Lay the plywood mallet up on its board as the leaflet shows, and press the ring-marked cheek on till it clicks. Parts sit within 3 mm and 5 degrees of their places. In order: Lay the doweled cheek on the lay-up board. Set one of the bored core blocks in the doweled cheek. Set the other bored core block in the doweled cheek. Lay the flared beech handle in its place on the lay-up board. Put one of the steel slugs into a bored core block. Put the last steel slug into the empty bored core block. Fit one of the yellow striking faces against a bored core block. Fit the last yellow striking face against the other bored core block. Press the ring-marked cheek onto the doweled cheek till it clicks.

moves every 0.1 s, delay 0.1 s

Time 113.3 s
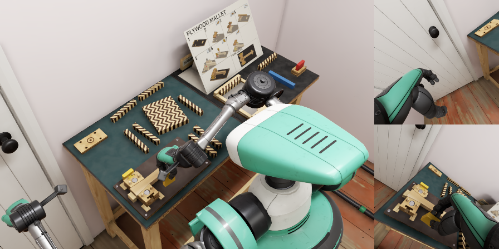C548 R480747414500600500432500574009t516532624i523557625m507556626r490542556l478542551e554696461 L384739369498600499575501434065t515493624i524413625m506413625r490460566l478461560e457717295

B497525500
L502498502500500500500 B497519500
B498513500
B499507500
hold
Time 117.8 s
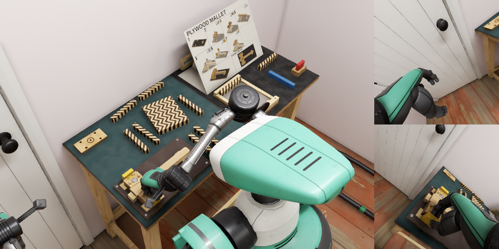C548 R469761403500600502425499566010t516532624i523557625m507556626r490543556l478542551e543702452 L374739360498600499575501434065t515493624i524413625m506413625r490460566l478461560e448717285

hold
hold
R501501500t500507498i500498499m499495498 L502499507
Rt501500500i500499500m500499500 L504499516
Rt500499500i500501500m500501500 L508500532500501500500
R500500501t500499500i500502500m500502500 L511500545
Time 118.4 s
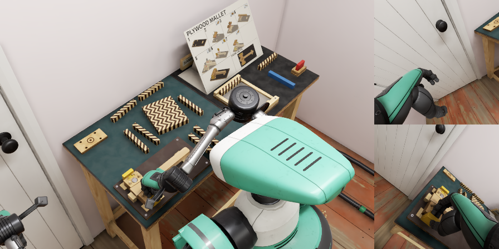C548 R469762403500600502425498566011t516531624i524558625m507556626r490543556l478542551e543702451 L375739363498600500575501433065t515493624i524413625m506413625r490460566l478461560e447716287

Rt500498500i500502500m500502500 L513499557
R500499500t500498500i500503500m500503500 L515499564501501501500
R500493500t499494500i500507500m500510499r500500503l500499503 L516499567
R500485500t499497500m500509499r500499504 L516500567501501500500
R500473500t499499500r500498507l501498506 L516499567500501500500e483489548
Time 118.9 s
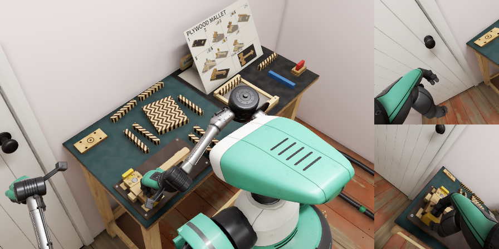C548 R469761403500600502425499566020t516527625i524562625m507562626r490542557l478541552e543702451 L383739393498600500574502432065t515493624i524413625m506413625r490460566l478461560e437712302

R501464500m499501500l500499503 L517500566500502500500e487487549
R504461504i500501500r500501503l500500503 L516498566
R509464509r500500502l500500502 L516499566501501501500
R518474518r500500502 L516499567501501501500
R528485528l501500501 L516499567501501501500
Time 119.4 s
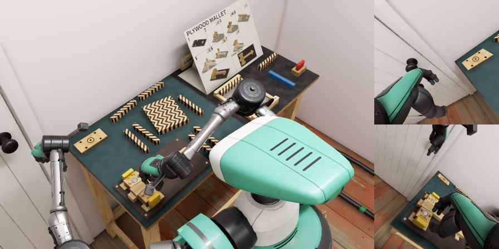C548 R471744405500600502425498566026t515526625i524567625m506567625r490541564l478540558e547695453 L392739429499600500572501430065t515493624i524413625m506413625r490460566l478461560e431706330

R537494538499500500500r500499501l501500501 L516499566501501501500e510494561
R543498544 L516501565501501501500e517494559
R546500546l500499501 L514507558
R547499546 L512515547501501501500
R546501545499500499500 L507526530
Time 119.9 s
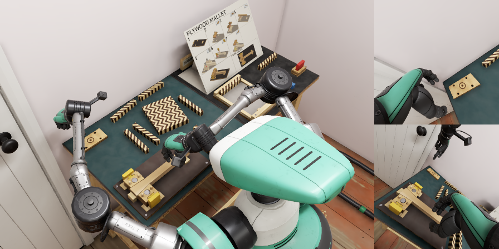C548 R490740425499600501425498566026t515526625i524567625m506567625r490540566l479539559e573696467 L401741463499600501571501429065t515493624i524413625m506413625r490460566l478461560e438704363

R544500545 L503533516
R540499541 L499536506
R534499534 L499533501
R524500524 L499524499
R515500515 L500515499
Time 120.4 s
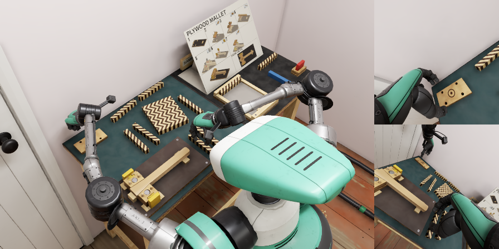C548 R512740447500600501425499566026t515526625i524567625m506567625r490540566l478539560e608703469 L403757473498600501570502429065t515493624i524413625m506413625r490460566l478461560e442711372

R507499507 L500507499
hold
hold
hold
R500500500 L500500500
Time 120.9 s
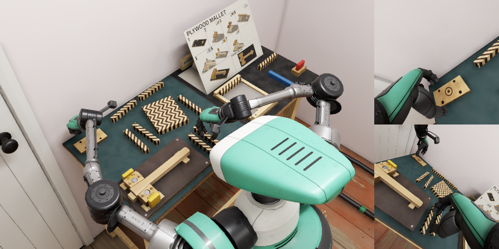C548 R517740452500600501425499566026t515526625i524567625m506567625r490540566l478539560e614705468 L403761472498600502570502429065t515493624i524413625m506413625r490460566l478461560e441713371

hold
L500503503500501500500
L501507507
L502514510500502500500
L501519511500502500500e508506513
L501522508
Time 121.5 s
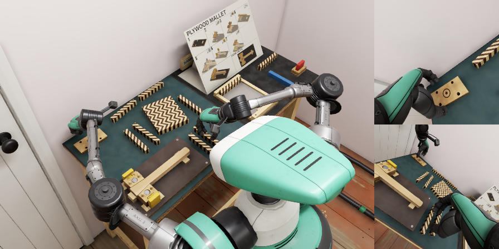C548 R516740452500600501425500566026t515526625i524567625m506567625r490540566l478539560e614705468 L403765475499600502569502428065t515493624i524413625m506413625r490460566l478461560e443715374

L500521503500501501500
L500516500
L500511499
hold
hold
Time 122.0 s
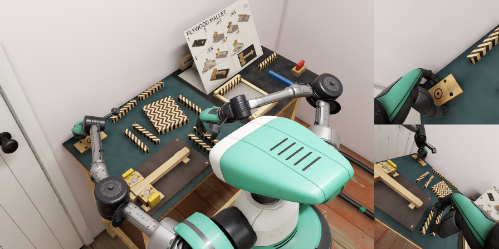C548 R516740452500600501425499566026t515526625i524567625m506567625r490540566l478539560e614705468 L403774477498600501568502427065t515493624i524413625m506413625r490460566l478461560e445719377

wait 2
L500501500
hold
L500502500
hold
Lt501500500
hold
Lt501497500i500503500m500503500
Lt500495500i500506500m500505500
Lm500505500
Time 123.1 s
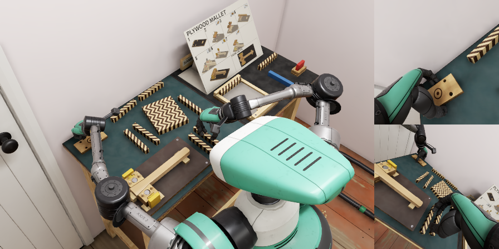C548 R517740451500600501425499566026t515526625i524567625m506567625r490540566l478539560e614705468 L403775477498600501568502427063t515493624i524415625m506415625r490460566l478461560e445719377

Lt500495500i500505500m500505500
Lt501495500i500505500m500505500
Lt501495500i500505500m500505500
Lt501498500i499500500m500500501
Lt501485499i499505499m500505499r500500499l500499499
Lt502471496i499512498m500511497r500500497l501500497
Lt503461492i499517497m499516495l501499497
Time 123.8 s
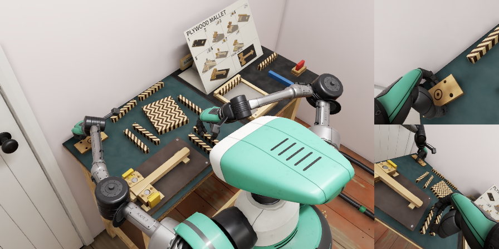C548 R517740451500600501425499566026t515526625i524567625m506567625r490540566l478539560e614705468 L403775477498600501568502427055t515491624i523421625m506421626r490460566l478461559e445719377

L500500500t503463492r500500497
L500495500t503462491i499519497m499518495r500500497l501500498
L499487500l500500498
L499472500501500500500r500500497l500500498
L501461499
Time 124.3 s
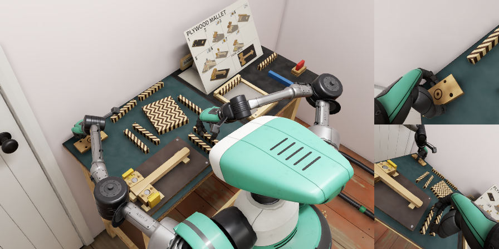C548 R516740452500600501425500566026t515526625i524567625m506567625r490540566l478539560e614705468 L403773477498600501568502427052t514489624i524422625m506422625r490460561l479460555e445718377

L504456496500502500500r500499497l500499498
L508459492500506500500e492480485
L518470482500514500500
L527483470500522499500r500499498l500499498
L536494460499529499500
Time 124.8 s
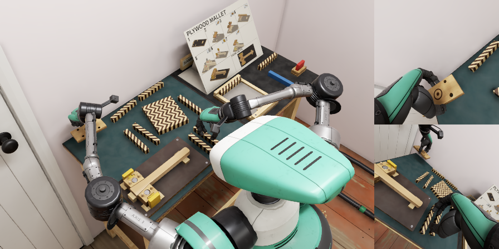C548 R517740452500600501425500566026t515526625i524567625m506567625r490540566l478539560e614705468 L407753473498600502560503420052t514489624i524422625m506422625r490459558l478459553e440709369

L543498454499534499500e480505442
L547501451499537499500r500498499e486506443
L548501450499537498500e492508448
L548499451500537498500e496508454
L547500450500538499500e499507460
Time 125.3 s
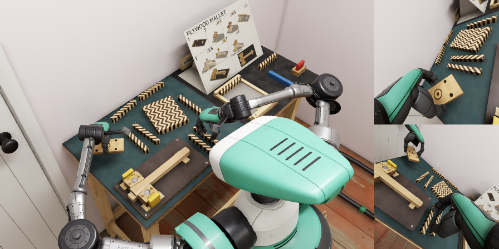C548 R516740452500600501425500566026t515526625i524567625m506567625r490540566l478539560e614705468 L429751449498600503504503400052t514489624i524422625m506422625r490457556l478458551e431712340

L547502450499538499500e501507466
L546499452499536498500e503504470
L541500457499532498500e503504477
L534501465499527498500e503502483
L523506477499519499500
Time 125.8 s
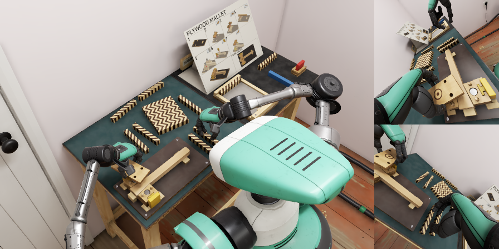C548 R516740452500600501425499566026t515526625i524567625m506567625r490540566l478539560e614705468 L452750423500600504443503418052t514489624i524422625m506422625r490457556l478458551e431714321

L513509487500511499500
L506512494
L502509498
L500505500
hold
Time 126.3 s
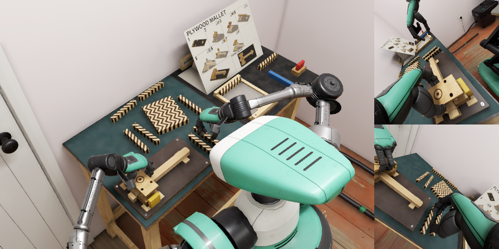C548 R516740452500600501425500566026t515526625i524567625m506567625r490540566l478539560e614705468 L459755416501600503428503431052t514489624i524422625m506422625r490457556l478458551e432716317

hold
hold
L500500499
L500501499500500501500
L500503499501500502500
L500504499501500502500
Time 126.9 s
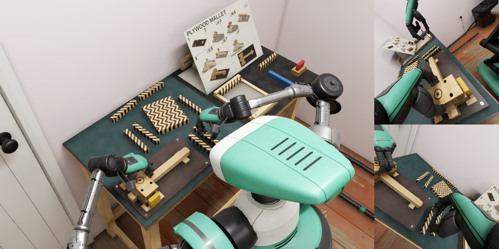C548 R516740452500600501425500566026t515526625i524567625m506567625r490540566l478539560e614705468 L459756416501600503428503430052t514489624i524422625m506422625r490457556l478458551e432716317

L499504499
L499503500501500501500
L500504500
L501505500
L500505500
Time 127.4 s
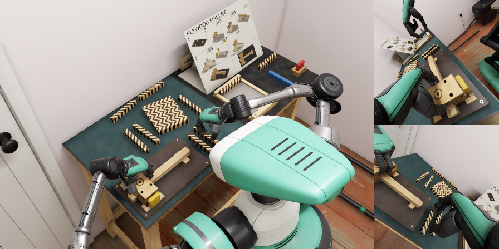C548 R516740452500600501425500566026t515526625i524567625m506567625r490540566l478539560e614705468 L459758416499600505428503430052t514489624i524422625m506422625r490457556l478458551e432716316

L500504500499501499500
L500505500497501498500
L500506500496500497500
hold
L500501500
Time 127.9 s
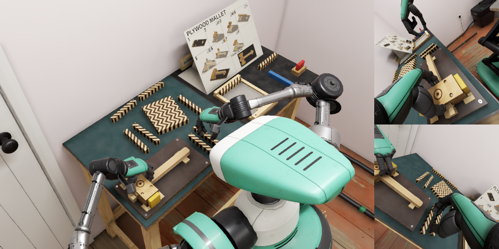C548 R516740452500600501425500566026t515526625i524567625m506567625r490540566l478539560e614705468 L459761416502600501428502431052t514489624i524422625m506422625r490457556l478458551e432717318

hold
hold
L500502500
L500505500
L500507499500499499500
L500510499
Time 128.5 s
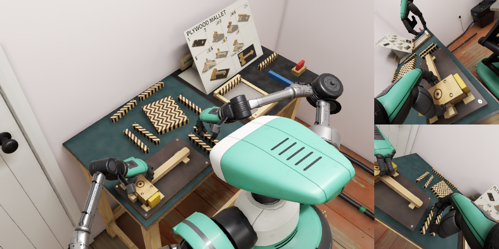C548 R517740452500600501425499566026t515526625i524567625m506567625r490540566l478539560e614705468 L459762416502600501428502431052t514489624i524422625m506422625r490457556l478458551e432718318

L500513500
L499515500500500500500
L499514499
hold
hold
